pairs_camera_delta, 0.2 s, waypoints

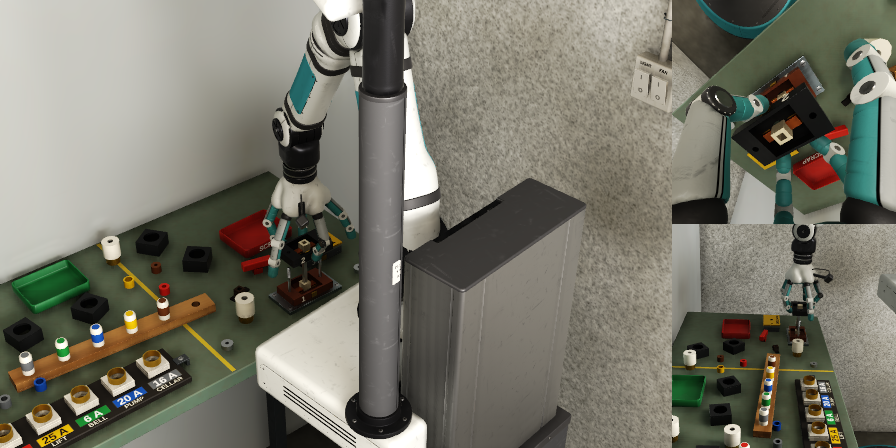R -60 38 1935, 2 82 57, -63 -44 64, 59, tips 0 -38 146, 89 -29 145, 22 30 146, -23 30 146, -89 -29 145. Base. Camera 1250, -1 -82 -57

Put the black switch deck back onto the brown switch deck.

position x=+0 y=+5 z=+4 grip=-15 thumb thumb_x=+0 thumb_y=+8 thumb_z=-2 index index_x=+0 index_y=+0 index_z=+0 middle middle_x=-2 middle_y=-5 middle_z=-1 ring ring_x=+3 ring_y=-7 ring_z=-2 little little_x=+0 little_y=+0 little_z=+0 | base forward=+0 left=+0 turn_left=+0.0
